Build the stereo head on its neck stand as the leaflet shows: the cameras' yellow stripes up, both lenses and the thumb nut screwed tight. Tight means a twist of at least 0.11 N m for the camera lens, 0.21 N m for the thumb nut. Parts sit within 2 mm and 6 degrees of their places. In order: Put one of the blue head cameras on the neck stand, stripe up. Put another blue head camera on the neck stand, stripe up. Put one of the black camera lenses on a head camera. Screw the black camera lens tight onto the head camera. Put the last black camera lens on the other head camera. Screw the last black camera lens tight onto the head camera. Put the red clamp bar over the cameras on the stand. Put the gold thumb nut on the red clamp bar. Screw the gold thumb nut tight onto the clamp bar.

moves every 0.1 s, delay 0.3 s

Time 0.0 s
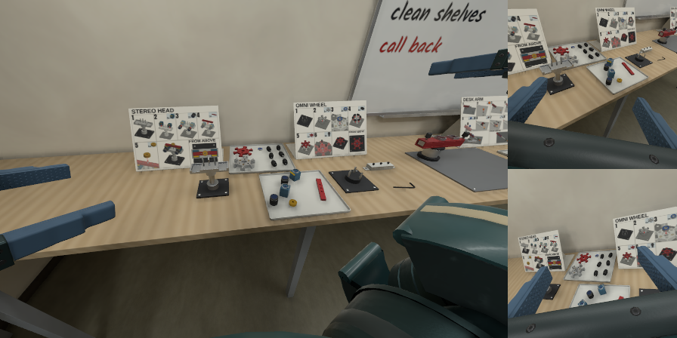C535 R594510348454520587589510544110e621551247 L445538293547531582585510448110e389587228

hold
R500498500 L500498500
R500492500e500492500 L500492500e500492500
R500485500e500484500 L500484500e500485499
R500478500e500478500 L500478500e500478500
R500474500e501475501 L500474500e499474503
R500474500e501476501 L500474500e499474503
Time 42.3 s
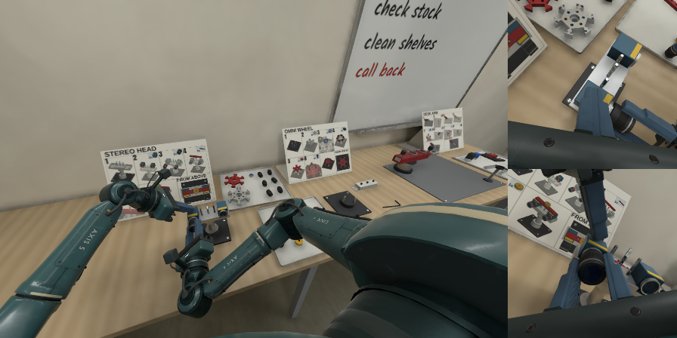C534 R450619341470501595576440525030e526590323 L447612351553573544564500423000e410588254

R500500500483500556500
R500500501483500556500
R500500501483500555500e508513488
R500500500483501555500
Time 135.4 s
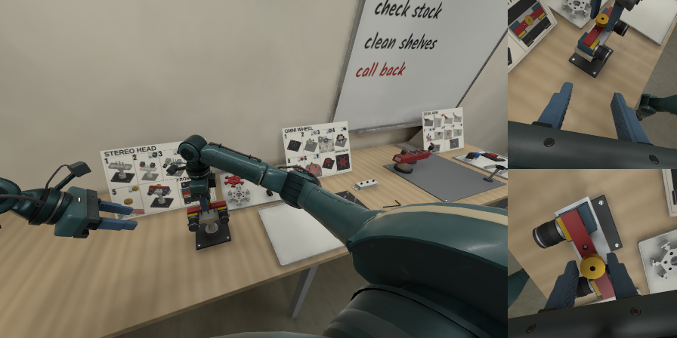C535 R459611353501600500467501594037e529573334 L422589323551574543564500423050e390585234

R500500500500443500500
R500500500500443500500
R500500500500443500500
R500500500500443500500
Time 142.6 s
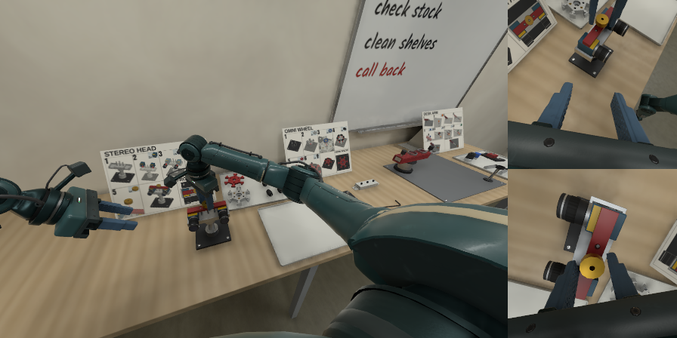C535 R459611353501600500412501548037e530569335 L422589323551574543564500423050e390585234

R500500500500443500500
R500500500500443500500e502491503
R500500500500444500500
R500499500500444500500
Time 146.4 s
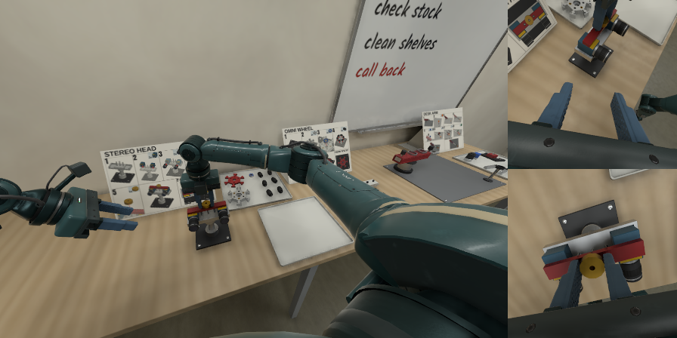C534 R459611353501600500600499503029e532558339 L422589323551574543564500423050e390585234

R500501500500557500500
R500500500500557500500
R500500500500557500500e500503499
R500500500500557500500
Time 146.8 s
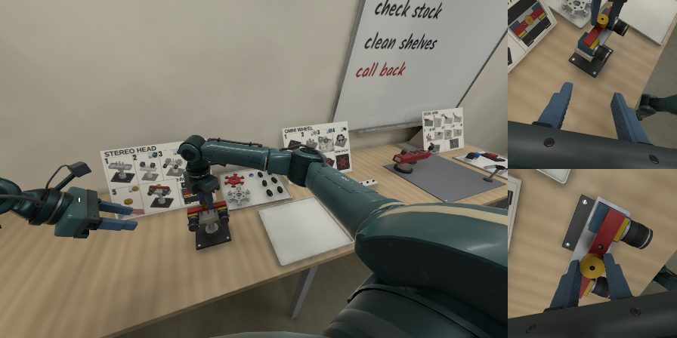C535 R459611353501600500568499427029e532561338 L422589323551574543564500423050e390585234

R500500500500557500500
R500500500500557500500
R500500500500557500500e500504499
R500500500500557500500
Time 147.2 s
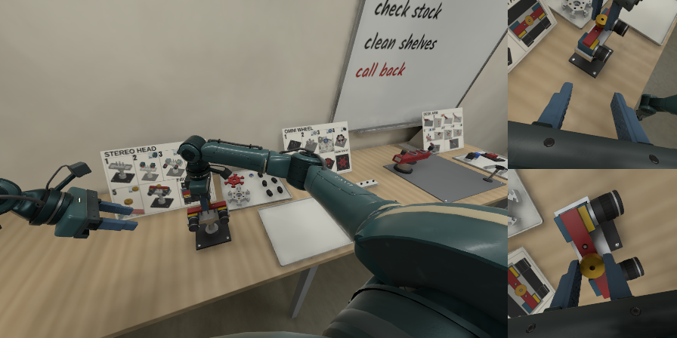C535 R459611353501600500491500400029e531563337 L422589323551574543564500423050e390585233

R500500500500557500500
R500500500500557500500
R500500500500557500500
R500500500500557500500e499505498
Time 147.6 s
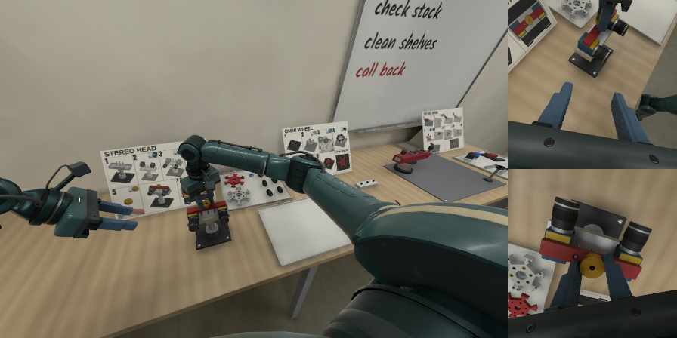C535 R459611353501600500419501441029e531565337 L422589323551574543564500423050e390585234

R500500500500557500500
R500500500500557500500
R500500500500557500500
R500500500500557500500e499507497
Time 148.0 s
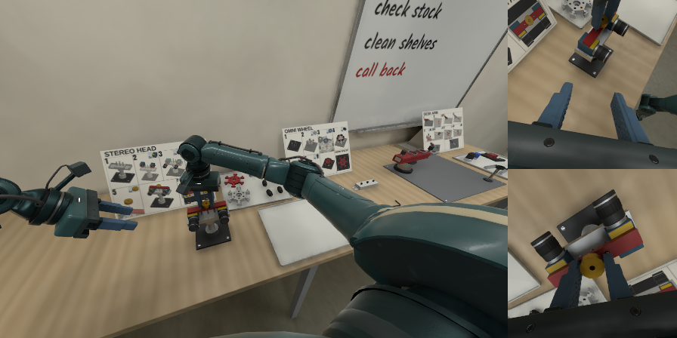C535 R459611353501600500401501511029e530568336 L422589323551574543564500423050e390585234

R500500500500557500500
R500500500500557500500
R500500500500553500514
R500500500500534500508
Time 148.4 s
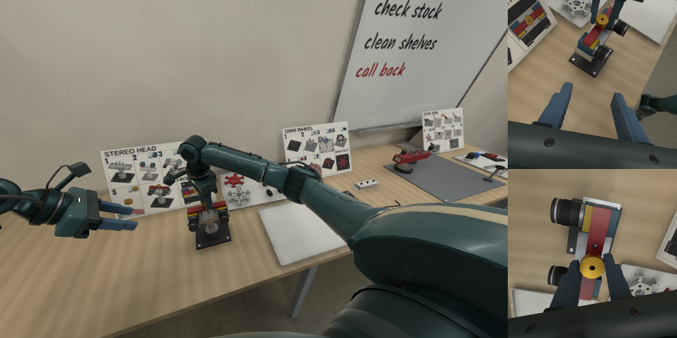C535 R459611353501600500442501582029e529571334 L422589323551574543564500423050e390585234

R500501500
Re502496502
R500500500500500500500
hold
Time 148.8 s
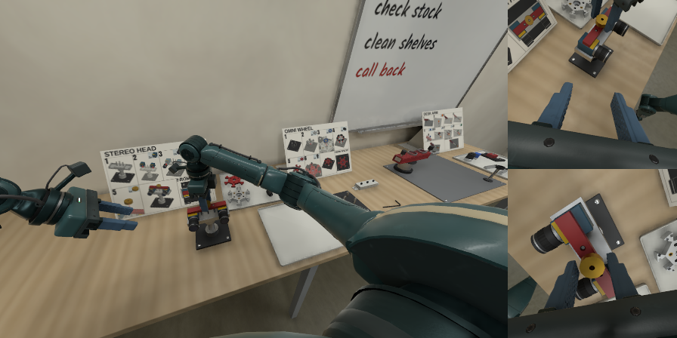C535 R459611353501600500501500600037e528574333 L422589323551574543564500423050e390585234

hold
R500500500500476500500
R500501500500453500500
R500500500500444500500
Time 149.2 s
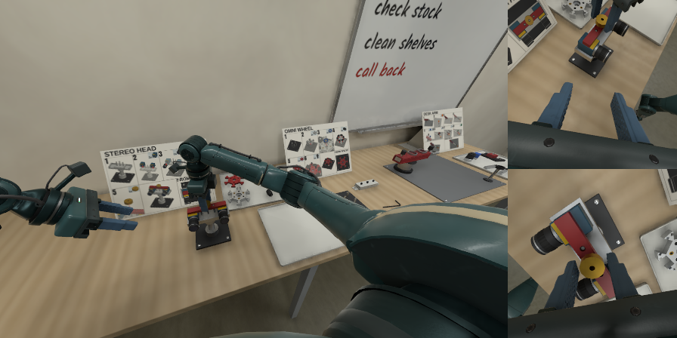C535 R459611353501600500501500600037e528573333 L422589323551574543564500423050e390585234

R500500500500443500500
R500500500500443500500
R500500500500443500500e504491504
R500500500500443500500
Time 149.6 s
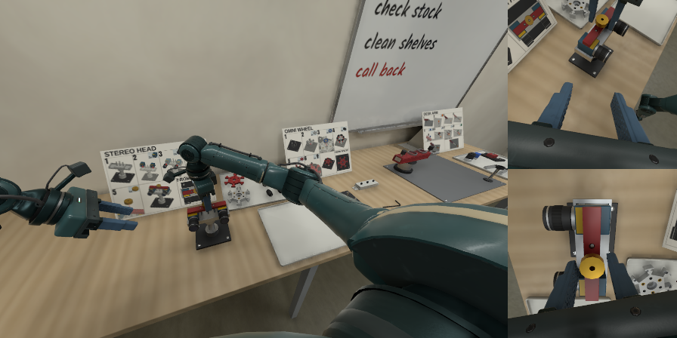C535 R459611353501600500431501573037e529571334 L422589323551574543564500423050e390585234

R500499500500443500500
R500500500500443500500
R500500500500443500500
R500500500500443500500e502491503
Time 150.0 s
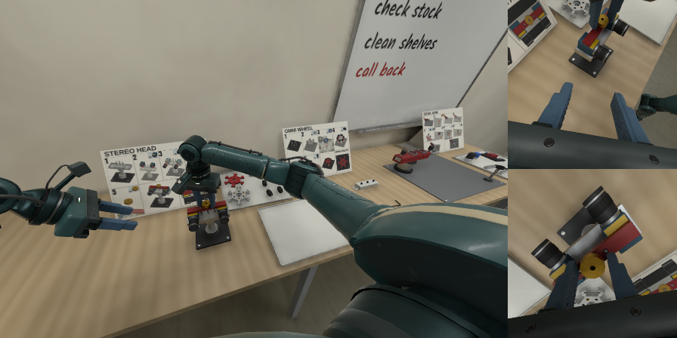C535 R459611353501600500400501508037e530568336 L422589323551574543564500423050e390585234

R500500500500443500500
R500500500500443500500
R500500500500443500500
R500499500500443500500
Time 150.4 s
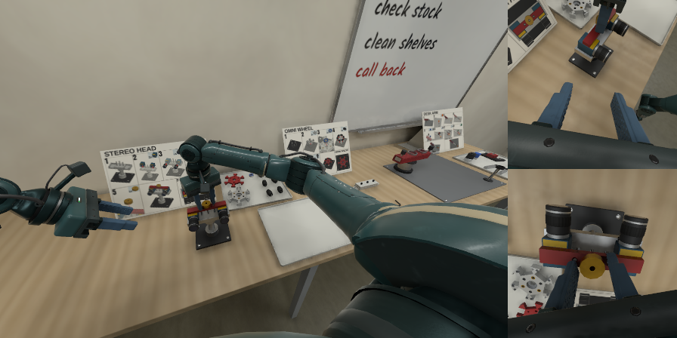C535 R459611353501600500428501430037e531565337 L422589323551574543564500423050e390585234

R500500500500444500500
R500501500500444500500e501492502
R500500500501443500500
R500499500501443500500
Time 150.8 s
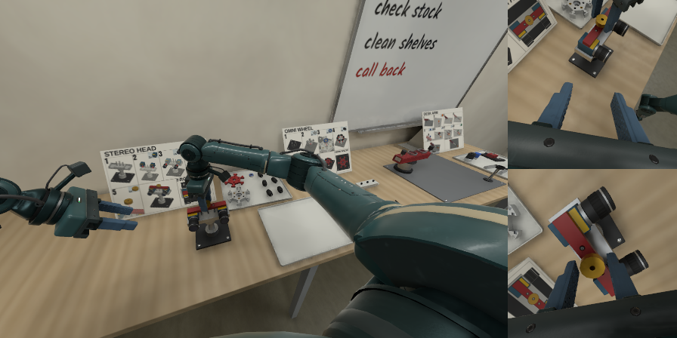C535 R459611353501600499515499401037e532562338 L422589323551574543564500423050e390585234

R500500500500443499500
R500500500500443500500
R500500500500443500500
R500500500500443500500
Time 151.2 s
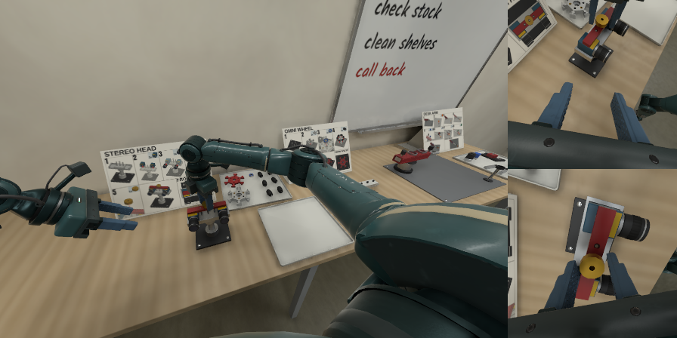C534 R459611353501600500578499437037e532560338 L422589323551574543564500423050e390585234

R500500500500447500492e501494501
R500500500500466500500
R500500500500488500492
hold
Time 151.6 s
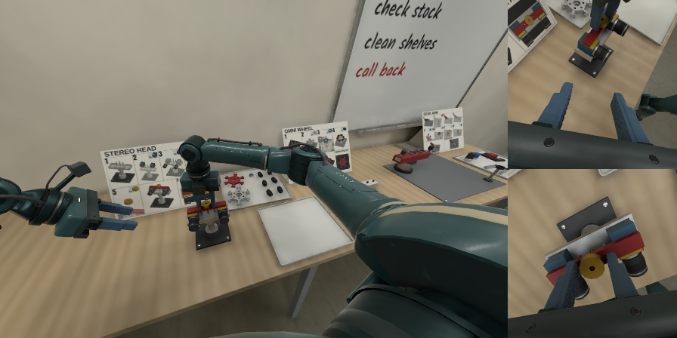C535 R459611353501600500597499525031e532558338 L422589323551574543564500423050e390585234

R500500500500500500500
R500500500500500500492
hold
hold
R500500500500523500500
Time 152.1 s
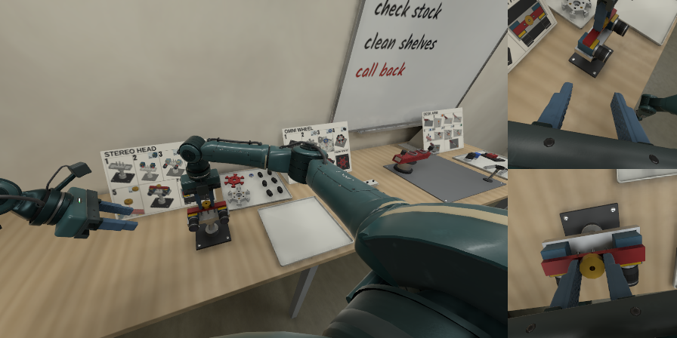C535 R459612353501600500593499536029e532558338 L422590323551574543564500423050e390585233

R500500500500547500500
R500500500500556500500
R500500500500557500500e500502500
R500500500500557500500
R500500500500557500500
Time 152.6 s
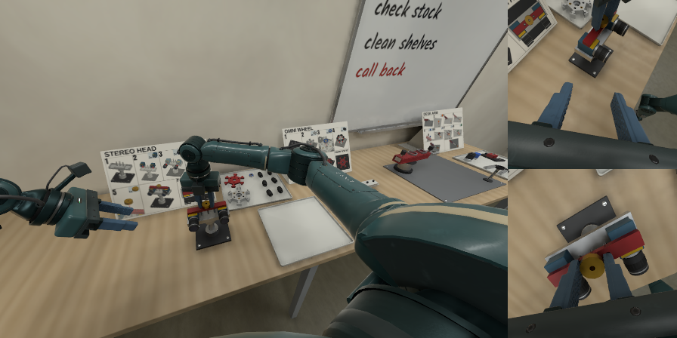C535 R459612353501600500600499492029e532559338 L422590323551574543564500423050e390585233

R500500500500557500500
R500500500500557500500
R500500500500557500500e500503499
R500500500500557500500
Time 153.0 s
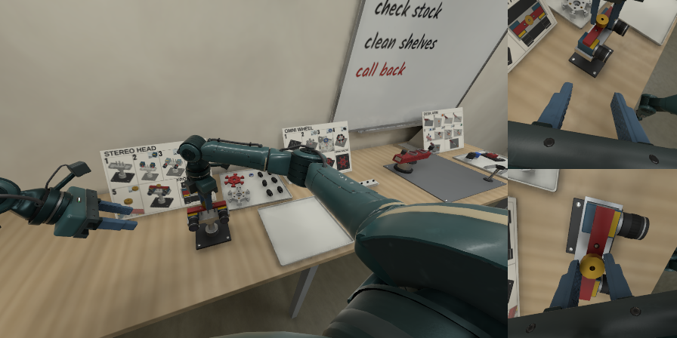C535 R459611353501600500560499420029e532560338 L422589323551574543564500423050e390585234

R500500500500557500500
R500500500500557500500
R500500500500557500500
R500500500500557500500e499503499
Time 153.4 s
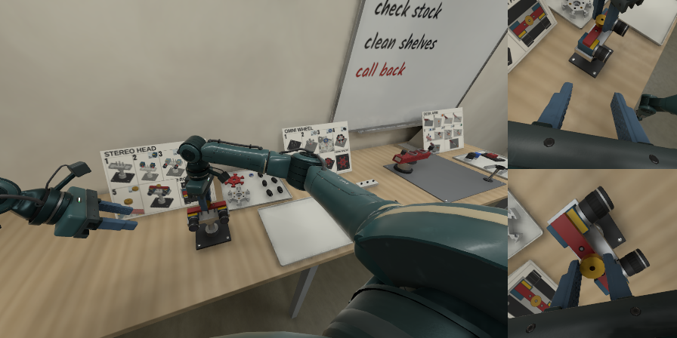C535 R459611353501600500470500405029e531563337 L422589323551574543564500423050e390585234

R500500500500556500500
R500500500500556500500
R500500500500557500500
R500500500500558500500
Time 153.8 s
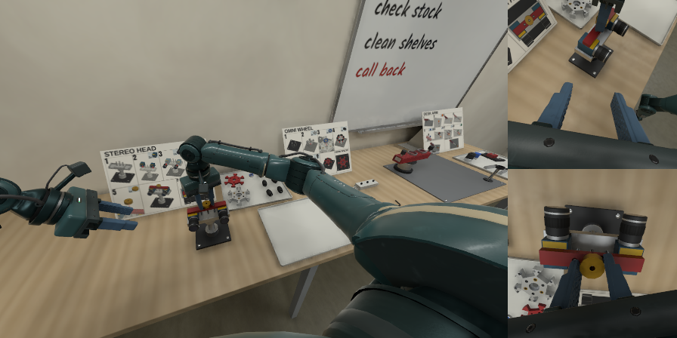C535 R459611353501600500409501459029e531565336 L422589323551574543564500423050e390585234

R500500500500558500500e499505498
R500500500500557500500
R500500500500557500500
R500500500500557500500
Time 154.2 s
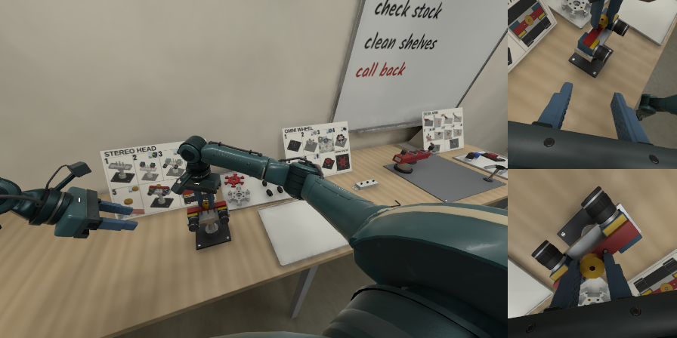C535 R459611353501600500409501541029e530569335 L422589323551574543564500423050e390585234

R500500500500558500500
R500500500500554500507
R500500500500534500500e499504498
R500500500500513500500
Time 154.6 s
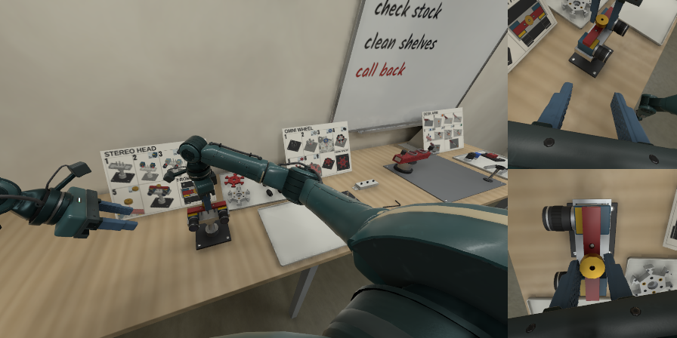C535 R459611353501600500469501595029e529573334 L422589323551574543564500423050e390585234

R500500500500503500500
hold
hold
R500490500
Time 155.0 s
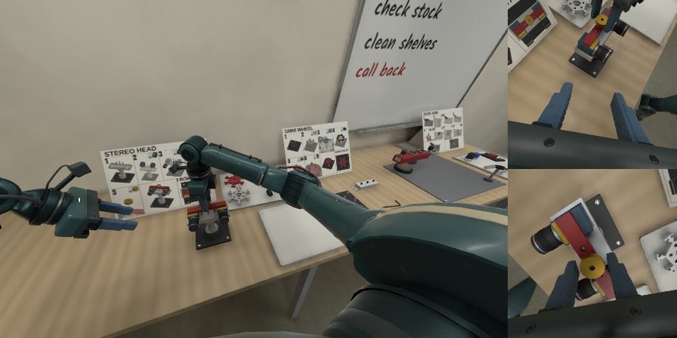C535 R459611353501600500499500600037e529574333 L422589323551574543564500423050e390585234

R502479499500497500518
R512468491500483500500e512483509
R524462483500468500522e528471515
R530461480501461500500e537461516
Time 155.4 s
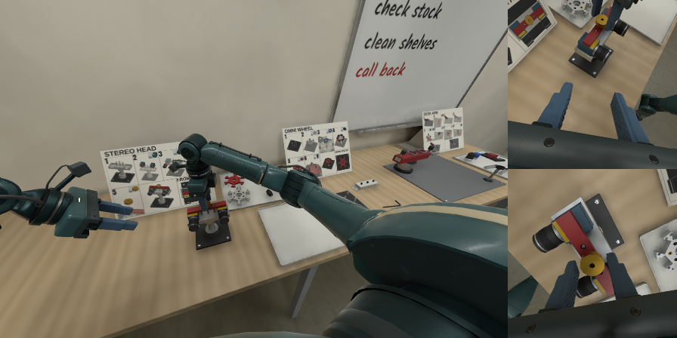C535 R459607353501600500498500600038e528572334 L422589323551574543564500423050e390585233

R530467480500462500500e537460512
R519481487499476499500e522474506
R507494495499491499500e507489502
hold
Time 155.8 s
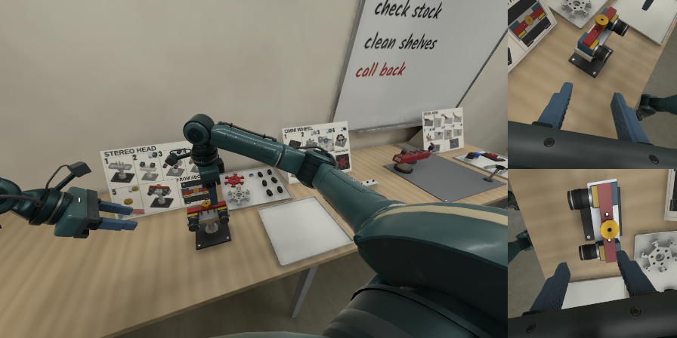C535 R469593346500600501455499589060e538562339 L422589323552574543563500423050e390585234

hold
hold
hold
hold
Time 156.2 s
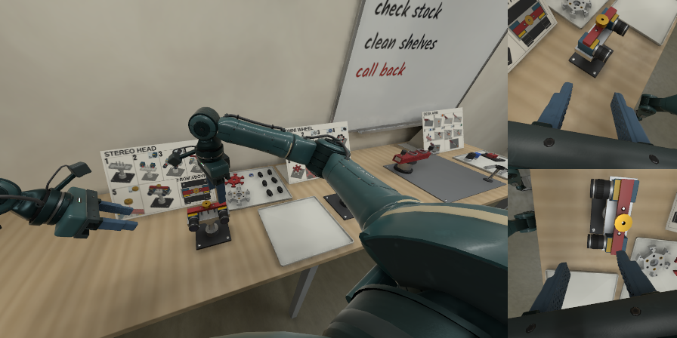C535 R472590344501600500443501582060e544555340 L422589323551574543564500423050e390585234

hold
hold
hold
hold
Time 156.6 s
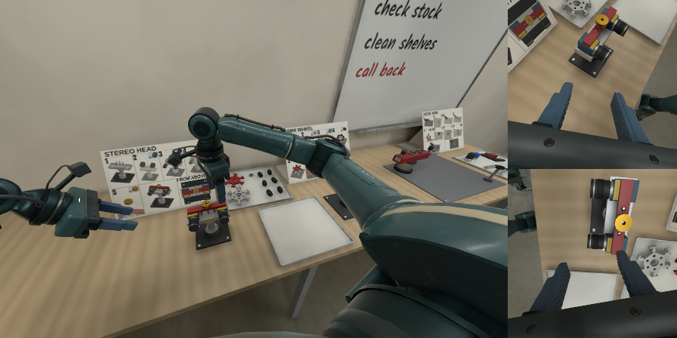C535 R472590344501600500443501582060e544555340 L422589323551574543564500423050e390585234

hold
hold
